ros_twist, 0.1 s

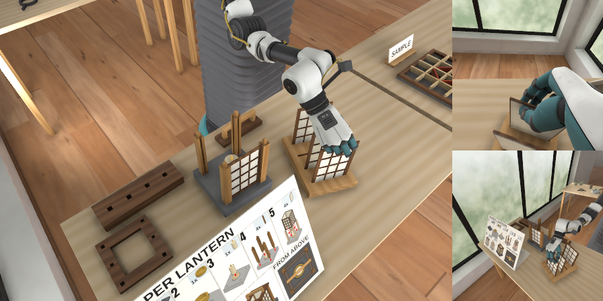R 706 -334 168, 26 42 -87, 89 -46 5, 0, tips 16 42 122, 21 57 123, 3 57 122, -10 41 66, -21 39 59. Base. Camera 896 -908 833, -47 39 -79, 67 74 -3

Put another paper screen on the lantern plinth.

twist: {linear: {x: -0.023, y: -0.040, z: 0.132}, angular: {x: -0.03, y: -0.01, z: -0.17}}
gripper: {position: 0.000}
thumb: {thumb_x: 0.000, thumb_y: 0.000, thumb_z: 0.000}
index: {index_x: 0.000, index_y: 0.000, index_z: 0.000}
middle: {middle_x: 0.000, middle_y: 0.000, middle_z: 0.000}
ring: {ring_x: 0.000, ring_y: 0.000, ring_z: 0.000}
little: {little_x: 0.000, little_y: 0.000, little_z: 0.000}
cmd_vel: {linear: {x: 0.000, y: 0.000}, angular: {z: 0.00}}
